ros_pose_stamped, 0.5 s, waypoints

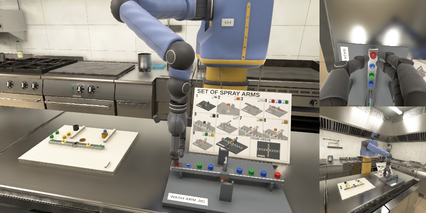R 856 -259 103, 0 0 -100, -100 3 0, 19, tips 0 -21 177, 15 21 178, -15 20 178. Base. Camera 1563 -193 565, -92 -17 -36, -18 98 0
pose: {position: {x: 0.8559, y: -0.2587, z: 0.1032}, orientation: {x: 0.698, y: -0.716, z: 0.000, w: 0.001}}
gripper: {position: 0.0185}
thumb: {thumb_x: 0.0000, thumb_y: -0.0208, thumb_z: 0.1772}
index: {index_x: 0.0152, index_y: 0.0207, index_z: 0.1784}
middle: {middle_x: -0.0152, middle_y: 0.0197, middle_z: 0.1784}
base: {forward: 0.0000, left: 0.0000, turn_left: 0.000}

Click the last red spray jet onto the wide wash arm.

pose: {position: {x: 0.8296, y: -0.2593, z: 0.1012}, orientation: {x: 0.699, y: -0.715, z: -0.002, w: 0.004}}
gripper: {position: 0.0244}
thumb: {thumb_x: 0.0000, thumb_y: -0.0240, thumb_z: 0.1771}
index: {index_x: 0.0152, index_y: 0.0233, index_z: 0.1784}
middle: {middle_x: -0.0152, middle_y: 0.0231, middle_z: 0.1784}
base: {forward: 0.0001, left: 0.0005, turn_left: 0.000}
